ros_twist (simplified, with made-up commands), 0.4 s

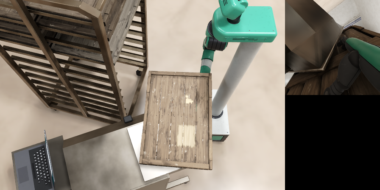R 271 326 1038, 85 32 42, -33 94 -5, 119, tips 22 -45 129, 30 160 130, 5 162 131. Camera 434 1003 2758, 5 -43 -90, -100 -4 -4

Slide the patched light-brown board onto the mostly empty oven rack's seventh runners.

twist: {linear: {x: -0.009, y: -0.010, z: -0.070}, angular: {x: -0.03, y: 0.02, z: -0.12}}
gripper: {position: 0.119}
thumb: {thumb_x: -0.002, thumb_y: 0.001, thumb_z: 0.001}
index: {index_x: 0.000, index_y: 0.000, index_z: 0.000}
middle: {middle_x: 0.000, middle_y: -0.004, middle_z: 0.003}
